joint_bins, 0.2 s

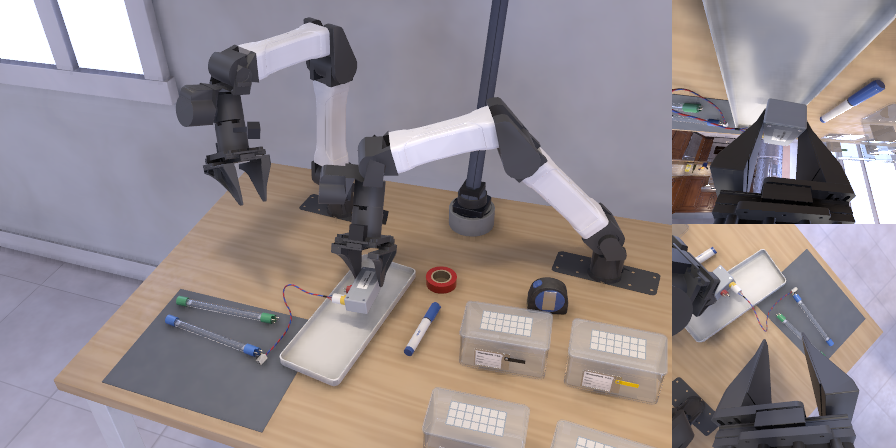R joints -19 -7 93 74 64 101, 386 -293 248, 43 32 -85, 84 -47 25, 45. L joints 63 42 60 68 120 63, 323 -94 63, 51 10 -85, -8 99 7, 44. Camera 1206 380 947, -69 -42 -60, -46 88 -8

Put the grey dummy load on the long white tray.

128 128 128 128 128 128 152 127 130 128 128 126 130 114
